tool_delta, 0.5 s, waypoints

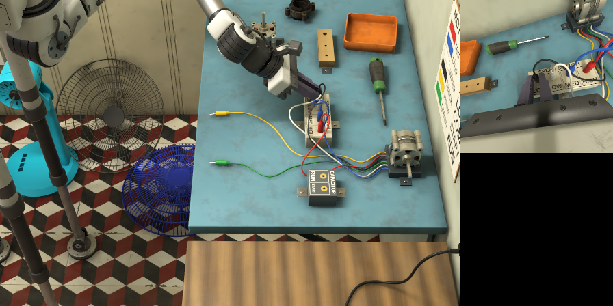R 144 1183 1237, 76 65 -1, -3 2 -100, 13. Camera 1238, -3 74 67, 100 4 0

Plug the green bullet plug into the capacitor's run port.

R500500494500499500510
